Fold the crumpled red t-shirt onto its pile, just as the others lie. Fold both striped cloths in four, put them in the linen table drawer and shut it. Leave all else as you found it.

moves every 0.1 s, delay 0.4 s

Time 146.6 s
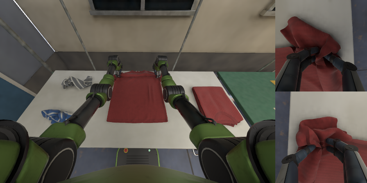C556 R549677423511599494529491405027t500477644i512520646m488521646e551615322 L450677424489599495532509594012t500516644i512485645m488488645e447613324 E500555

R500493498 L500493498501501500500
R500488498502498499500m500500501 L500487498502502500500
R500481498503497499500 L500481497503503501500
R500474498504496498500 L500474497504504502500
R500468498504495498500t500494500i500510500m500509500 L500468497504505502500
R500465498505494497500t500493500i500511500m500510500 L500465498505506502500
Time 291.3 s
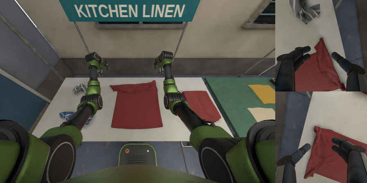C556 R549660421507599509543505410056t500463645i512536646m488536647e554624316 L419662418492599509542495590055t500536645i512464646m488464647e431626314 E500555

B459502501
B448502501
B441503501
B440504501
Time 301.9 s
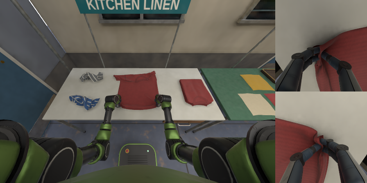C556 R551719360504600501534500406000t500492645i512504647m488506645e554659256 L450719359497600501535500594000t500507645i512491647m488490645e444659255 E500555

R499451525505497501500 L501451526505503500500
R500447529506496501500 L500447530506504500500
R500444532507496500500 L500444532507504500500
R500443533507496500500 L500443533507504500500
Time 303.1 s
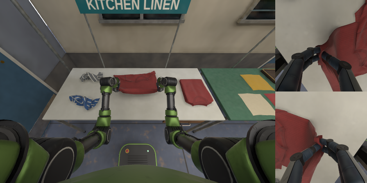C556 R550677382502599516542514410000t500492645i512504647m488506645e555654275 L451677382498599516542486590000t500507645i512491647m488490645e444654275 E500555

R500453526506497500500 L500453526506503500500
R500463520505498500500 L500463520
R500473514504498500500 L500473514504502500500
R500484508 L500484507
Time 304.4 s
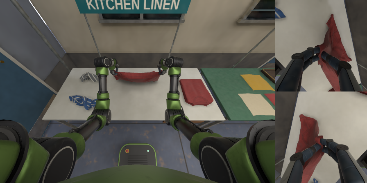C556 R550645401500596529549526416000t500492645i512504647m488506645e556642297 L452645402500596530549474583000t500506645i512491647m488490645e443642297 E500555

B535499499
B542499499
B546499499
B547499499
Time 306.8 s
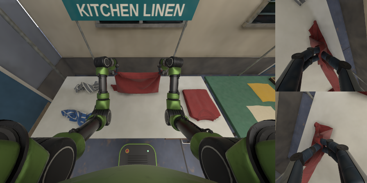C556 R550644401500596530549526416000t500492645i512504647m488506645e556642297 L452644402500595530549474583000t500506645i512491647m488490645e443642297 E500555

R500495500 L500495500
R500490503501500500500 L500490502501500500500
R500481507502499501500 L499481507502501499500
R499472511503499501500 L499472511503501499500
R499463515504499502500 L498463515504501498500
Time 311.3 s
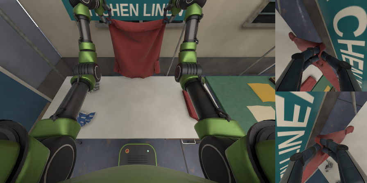C556 R549562446481577560549561437000t500492645i512504647m488506645e562585334 L450562446519578560548439563000t500506644i512492647m488490645e436585334 E500555

hold
hold
hold
hold
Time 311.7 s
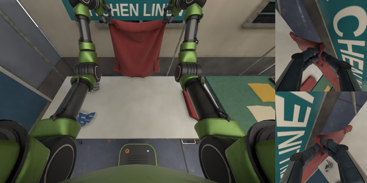C556 R549562446481578560549561437000t500492645i512504647m488506645e562585334 L450562446519578560548439563000t500506644i512492647m488490645e436585334 E500555

hold
hold
hold
hold
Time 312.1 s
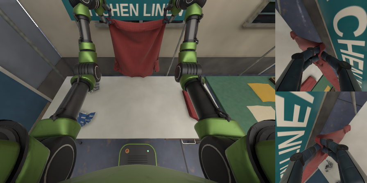C556 R549562446481578560549561437000t500492645i512504647m488506645e562585334 L450562446519578560548439563000t500506644i512492647m488490645e436585334 E500555

hold
hold
hold
hold
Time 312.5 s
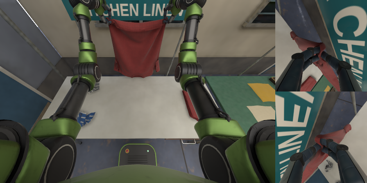C556 R549562446481578560549561437000t500492645i512504647m488506645e562585334 L450562446519578560548439563000t500506644i512492647m488490645e436585334 E500555

hold
hold
hold
hold
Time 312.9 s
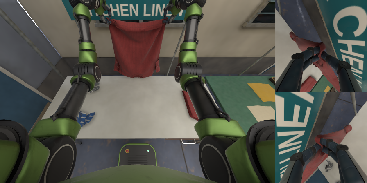C556 R549562446481578560549561437000t500492645i512504647m488506645e562584334 L450562446519578560548439563000t500506644i512492647m488490645e436585334 E500555

hold
hold
hold
hold
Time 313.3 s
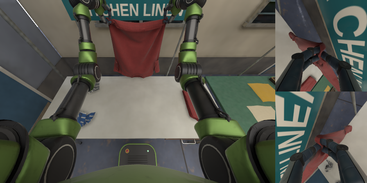C556 R549562446481578560549561437000t500492645i512504647m488506645e562584334 L450562446519578560548439563000t500506644i512492647m488490645e436585334 E500555

hold
hold
hold
hold
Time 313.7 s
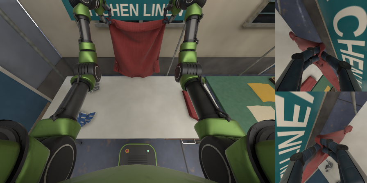C556 R549562446481578560549561437000t500492645i512504647m488506645e562585334 L450562446519578560548439563000t500506644i512492647m488490645e436585334 E500555

hold
hold
hold
hold
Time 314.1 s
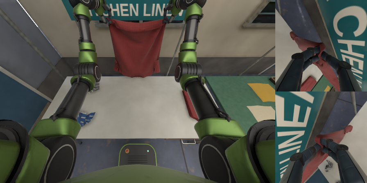C556 R549562446481578560549561437000t500492645i512504647m488506645e562584334 L450562446519578560548439563000t500506644i512492647m488490645e436585334 E500555

hold
hold
hold
hold
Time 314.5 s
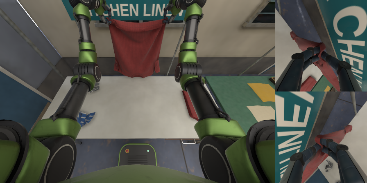C556 R549562446481578560549561437000t500492645i512504647m488506645e562585334 L450562446519578560548439563000t500506644i512492647m488490645e436585334 E500555

hold
hold
hold
hold
hold
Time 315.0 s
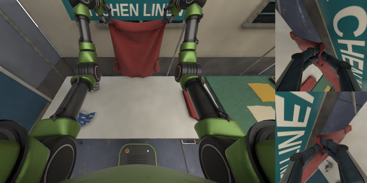C556 R549562446481578560549561437000t500492645i512504647m488506645e562585334 L450562446519578560548439563000t500506644i512492647m488490645e436585334 E500555

hold
hold
hold
R500501495 L500502495
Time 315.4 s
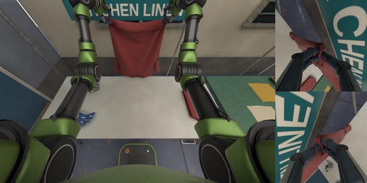C556 R549562446481578560549561437000t500492645i512504647m488506645e562584334 L450562446519578560548439563000t500506644i512492647m488490645e436585334 E500555

R500506492499501500500 L500506492499500500500
R500513486499501499500 L499514486499500501500
R500520480498501499500 L499520480498500501500
R501527474497500498500 L499527474497500502500
R501532470497500498500 L499531470497500502500
R502535467496501498500 L499534467496499502500
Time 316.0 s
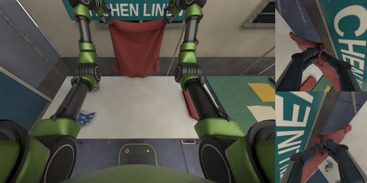C556 R549563445481578560549561437000t500492645i512504647m488506645e562586333 L450563445519578560548440563000t500506644i512492647m488490645e436586334 E500555

R502536466496501498500 L499536466496499502500
R501536465495501498500 L500536465495499502500
R500536465495501498500 L500536465495499502500
R500536465495501498500 L500536465495499502500
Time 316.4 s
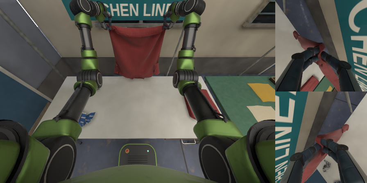C556 R549571438482579558549558435000t500492645i512504647m488506645e562595331 L450571438517579558549442565000t500506644i512492647m488490645e436596331 E500555

R500536465495501498500 L500536465495499502500
R500536465495501498500 L500536465495499502500
R500536464495501497500 L500536464495498502500
R500536464494502497500 L500536464494498502500
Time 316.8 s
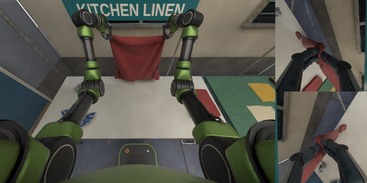C556 R549582428485582555550554432000t500492645i512504647m488506645e562608325 L449582428515582555550446568000t500506644i512492647m488490645e437608326 E500555

R500536464494502498500 L501536465494499502500
R499535465494502498500 L501536465494499503500
R500536465495501498500 L501536465495499503500
R500536465495501498500 L501536465495499502500
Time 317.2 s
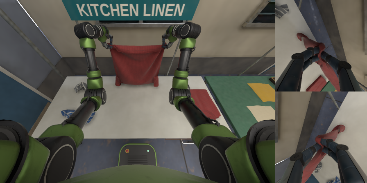C556 R549594417487585551550550429000t500492645i512504647m488506645e561620319 L449594417512585551550451571000t500506644i512492647m488490645e438620319 E500555

R500536465495501498500 L500536465495498502500
R499535465495501498500 L500536465495498502500
R499536465494501498500 L500536465494498502500
R500536465494502498500 L501536465494499502500
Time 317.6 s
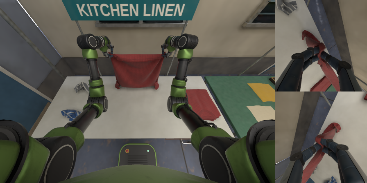C556 R549606407491588546550544425000t500492645i512504647m488506645e559629311 L449606407509588546550456575000t500506644i512492647m488490645e439630311 E500555

R500536465495502498500 L500536465494499502500
R500536465495502498500 L500536465495499502500
R500536465495501497500 L500535465495499502500
R500536465495501497500 L500535465495498502500
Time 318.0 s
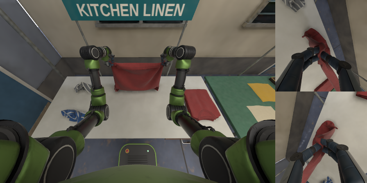C556 R549618396493591541550539423000t500492645i512504647m488506645e558638302 L449618396506591541549461578000t500506644i512491647m488490645e440638302 E500555

R500535466495501498500 L500535465495498502500
R500533468495501498500 L501533468495499502500
R500529472495501498500 L501529472496499502500
R500522478 L501522478497499502500
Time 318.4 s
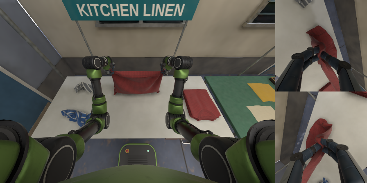C556 R549629385496593536549534420000t500492645i512504647m488506645e557646291 L449630385504593536549467580000t500506644i512491647m488490645e441646291 E500555

R500516484497501499500 L500516484497499501500
R500509490 L500509490
hold
hold
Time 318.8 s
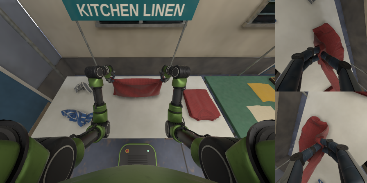C556 R549640376499595532549528418000t500492645i512504647m488506645e556652281 L449640376502595532549472583000t500506644i512491647m488490645e442652281 E500555

hold
hold
hold
hold
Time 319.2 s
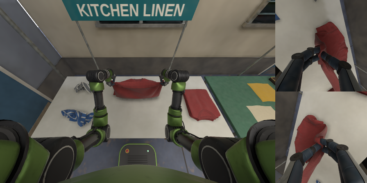C556 R549645372500596529549526417000t500492645i512504647m488506645e556653276 L449645372500596529548474584000t500506644i512491647m488490645e443653276 E500555

hold
R500499500
hold
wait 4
B496500500
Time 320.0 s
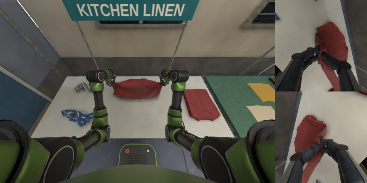C556 R549645372500596529549525416000t500492645i512504647m488506645e556653276 L449645372500596529548474584000t500506644i512491647m488490645e443653276 E500555

B483499500
B468498499
B456497499
B453497499
B459498499
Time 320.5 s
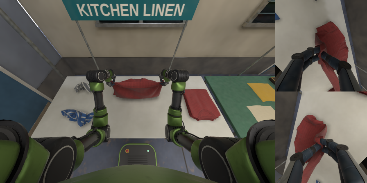C556 R549645371500596529549525416000t500492645i512504647m488506645e556653276 L449645371500596529548475584000t500506644i512491647m488490645e443653276 E500555

B473499499
hold
hold
hold
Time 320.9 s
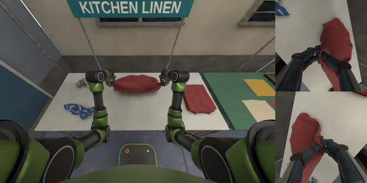C555 R549644371500596529549526417000t500492645i512504647m488506645e555654280 L449644371500596530548474584000t500506644i512491647m488490645e442654279 E500555

hold
hold
hold
hold
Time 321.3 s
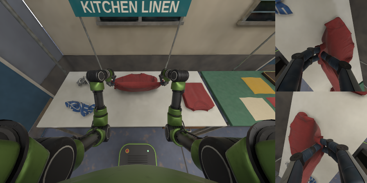C556 R549645373500596529549525416000t500492645i512504647m488506645e556653277 L449645372500596529548474584000t500506644i512491647m488490645e443653277 E500555

hold
hold
hold
hold
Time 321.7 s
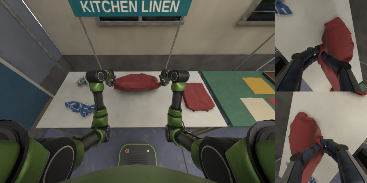C555 R549644372500596529549526417000t500492645i512504647m488506645e556653277 L449644371500596529548474584000t500506644i512491647m488490645e443654277 E500555

hold
hold
hold
hold
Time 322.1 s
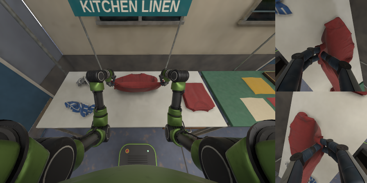C556 R549645372500596529549525416000t500492645i512504647m488506645e556653276 L449645371500596529548474584000t500506644i512491647m488490645e443653276 E500555

R500502498 L500502498
R500506494499501500500 L500506494499499500500
R499512488498501500500 L500512488498499500500
R499518482497501500500 L499518482497499501500
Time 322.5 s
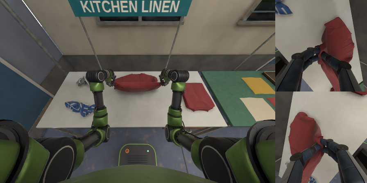C556 R549645372500596529549526416000t500492645i512504647m488506645e556653277 L449645372500596529548474584000t500506644i512491647m488490645e443653276 E500555

R499524477497502499500 L499524478497498501500
R499529474496502499500 L498529474496498501500
R498532473496503499500 L498532472496497501500
R498533472495503499500 L498533472495497501500
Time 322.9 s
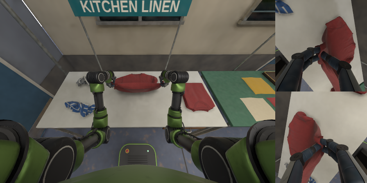C556 R549647370500596528548524416000t500492645i512504647m488506645e556654275 L449647370500596528548475584000t500506644i512491647m488490645e443654274 E500555

R498533471495503499500 L499533471495497501500
R499533471495502499500 L499533471495497501500
R499534471495502500500 L499533471495497500500
R499533471495502500500 L498533471495498500500
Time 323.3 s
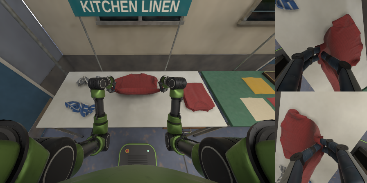C556 R549656362501597524546520414000t500492645i512504647m488506645e555657266 L449656362499597524546479586000t500506644i512491647m488490645e443657266 E500555

R499531473496503500500 L498531474495498500500
R499527476496502499500 L498528476496498501500
R499521482497502499500 L499521481497498501500
R499515487 L500515486
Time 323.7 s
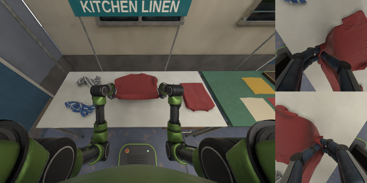C556 R548667354502598518544515412000t500492645i512504647m488506645e554659255 L448667353497598518543485589000t500505644i512491647m488490645e444659255 E500555

L500508492
hold
R500501497 L500501498499500500500
R500500498
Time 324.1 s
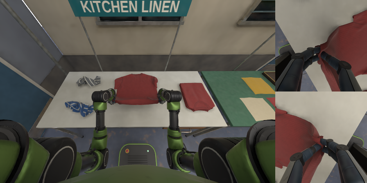C556 R548676347504599514542511410000t500492644i512504647m488506645e554660246 L448676346496599514541489590000t500505644i512491647m488490645e444660246 E500555

hold
hold
hold
hold
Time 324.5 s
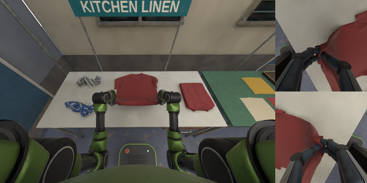C556 R548677346504599514542511410000t500492644i512504647m488506645e554660243 L448677345496599513541489591000t500505644i512491647m488490645e444660243 E500555

hold
L500499500
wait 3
B499500500
B490500501
B475501502
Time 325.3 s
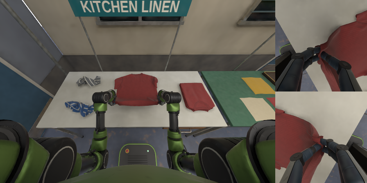C556 R548677345504599514542511410000t500492644i512504647m488506645e554660243 L448677345496599513541490591000t500505644i512491647m488490645e444660244 E500555

B460501503
B453501504
B454501504
B464501503
L500503506 B481501501
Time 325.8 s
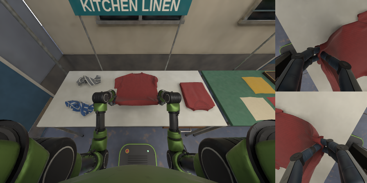C556 R548678344504599513542510410000t500492644i512504647m488506645e554659240 L448678344496599512541490591000t500505644i512491647m488490645e444659240 E500555

hold
hold
hold
hold
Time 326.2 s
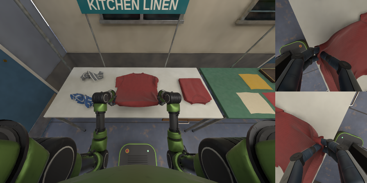C555 R548676347504599515542512410000t500492644i512504647m488506645e555660247 L448676347496599514541489590000t500505644i512491647m488490645e444660247 E500555

hold
hold
hold
hold
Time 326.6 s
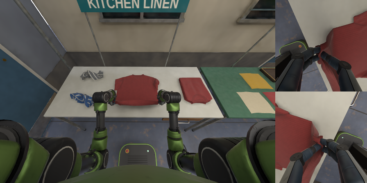C556 R548678345504599513542510410000t500492644i512504647m488506645e554659241 L448678345496599512541490591000t500505644i512491647m488490645e444659242 E500555

hold
hold
hold
hold
